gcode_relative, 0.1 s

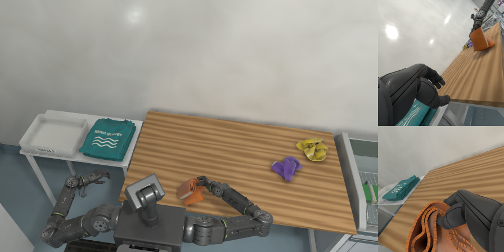R 483 -135 129, -10 88 -47, 98 0 -20, 5, tips 15 29 105, 19 49 107, 7 46 107, -10 41 102, -23 40 91. L 435 368 125, 39 -42 -82, -56 60 -58, 24, tips 12 -21 104, 18 -58 105, 3 -58 105, -11 -58 102, -23 -60 92. Base. Camera -529 -192 1651, 69 7 -72, 13 -99 3

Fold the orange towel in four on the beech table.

T1 G91 G1 X4.9 Y0.0 Z-4.2 A-0.6 B2.3 C0.5 S0.0
